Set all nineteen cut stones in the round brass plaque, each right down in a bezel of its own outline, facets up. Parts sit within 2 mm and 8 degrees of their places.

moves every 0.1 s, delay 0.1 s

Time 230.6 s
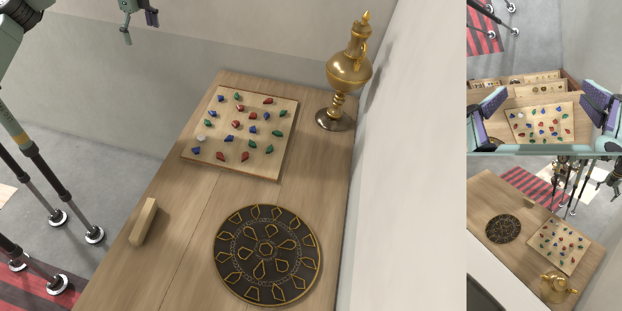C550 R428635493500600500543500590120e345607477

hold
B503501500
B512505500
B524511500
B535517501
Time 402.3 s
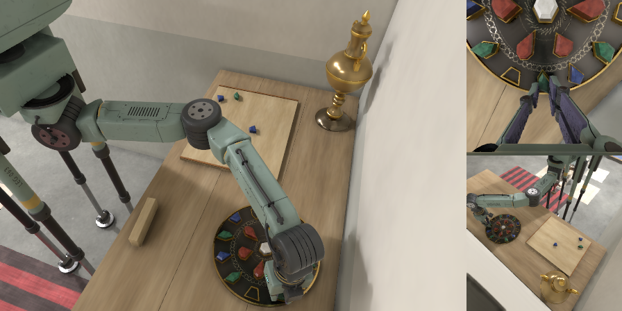C550 R532691307500600500598500522017e486632385

hold
hold
hold
R501500500500500500510
R501500500500500500507
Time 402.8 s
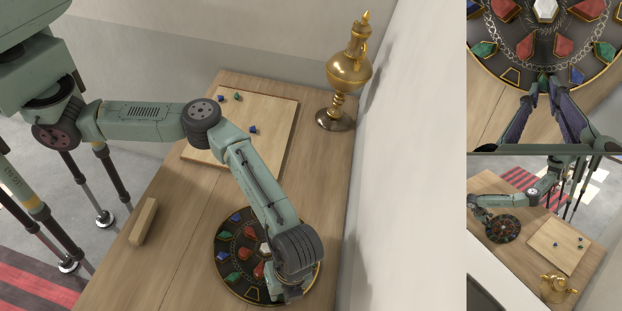C550 R532692307500600500598500522017e486632385

hold
hold
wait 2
R500497500
R500492500
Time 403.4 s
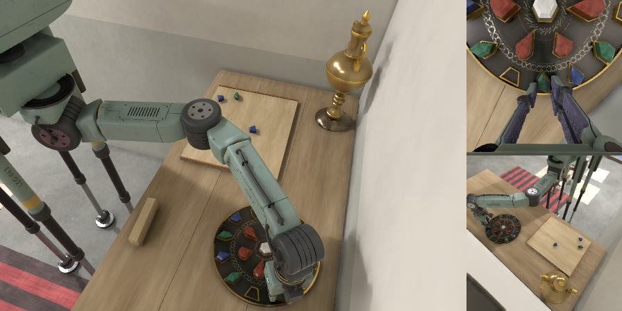C550 R532692307500600500598500522025e486632384

R500487500
R499484501500500500507
R499483507
R499483515
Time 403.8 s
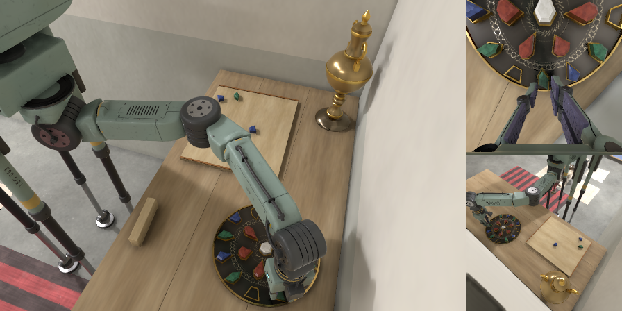C550 R532687307500600500598500522025e486629385

R498485527e500489527
R496489538e499490539
R496493550500501500500e497494550
R496495557e494497554
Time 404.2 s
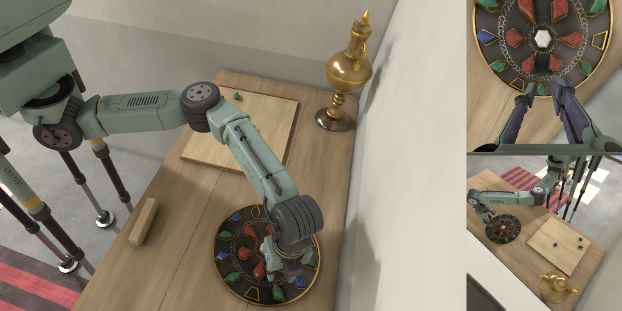C550 R531681318500600500598500522032e486625396

R495498563e490499557
R494499563e486498555
R494500565501501501500e481499556
R495500566e479500552
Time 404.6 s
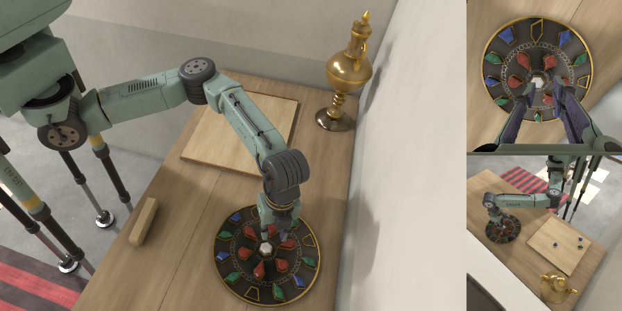C550 R529679343501600500598499521032e482624420

R495501565e477502548
R495501565500501501500e473501547
R494500565
R494500566
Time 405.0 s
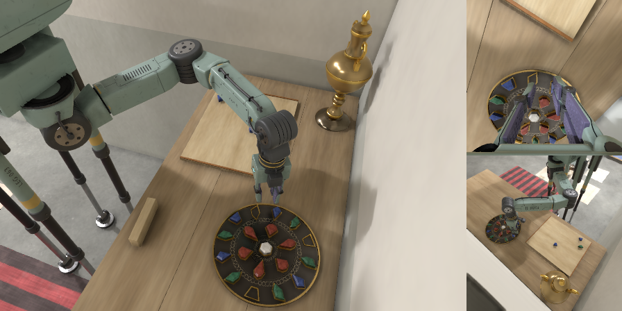C550 R527679370501600500598499519032e471625442

R495500564e469503537
R496500565501501501500e468500533
R495500564e466501531
R494501564e468504527
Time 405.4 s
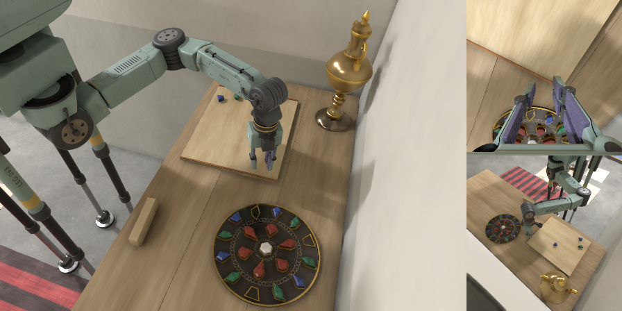C550 R524679398500600500598500518032e457626459

R495501565e467503525
R495503562500501500500e470504521
R495506556e474506517
R496508549e478504513
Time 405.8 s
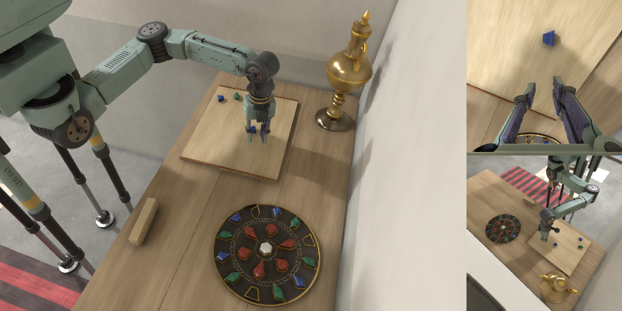C550 R522680425500600499598500517032e443628469

R497510537
R498510525
R499510514
R499508507
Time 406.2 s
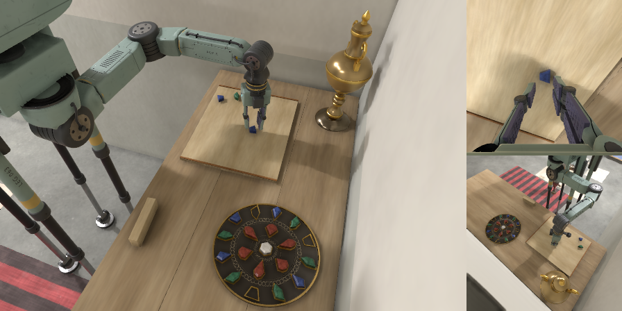C550 R521684442500600499599500517032e436630474

R500506503
R500504501
hold
hold
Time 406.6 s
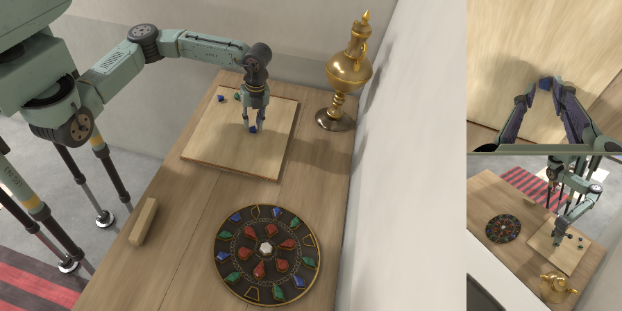C550 R520687444500600500599500517032e435632474

R500500500
hold
R500501500500501500500
R500503499500502500500
R501506499500503500500
R501507499
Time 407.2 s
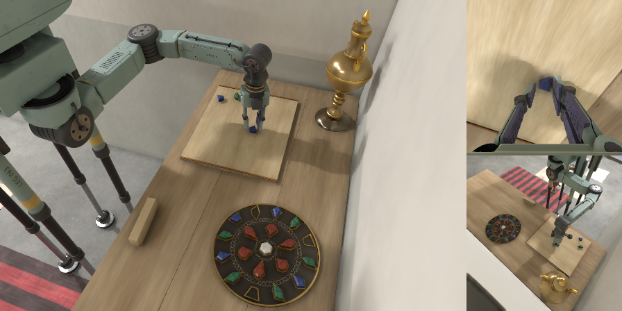C550 R520687444500600500599500516032e435632474

R500507500
R500506500
hold
R500502500
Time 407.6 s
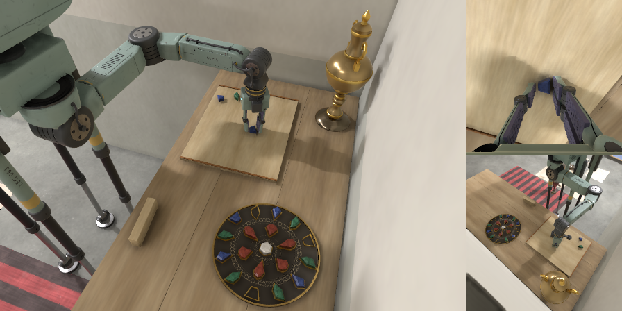C550 R521690443500600500599500514032e436634474

R499500500500500500468
hold
R500500500
hold
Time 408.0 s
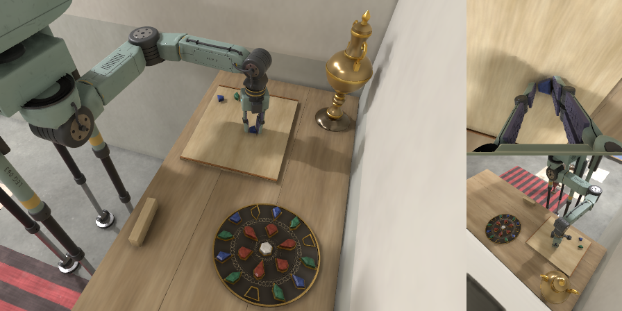C550 R520690443500600500599500514028e436634474

hold
hold
hold
hold
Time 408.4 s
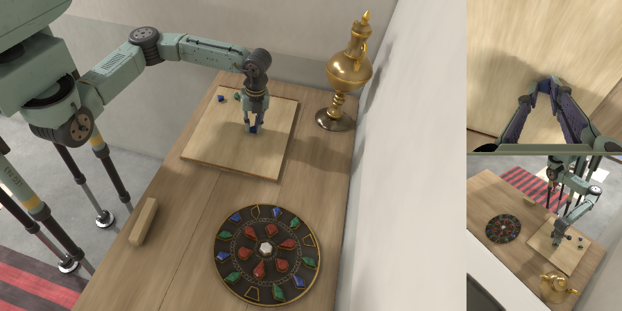C550 R520690443500600500599500514021e436634474

hold
hold
R500496500
R500492500
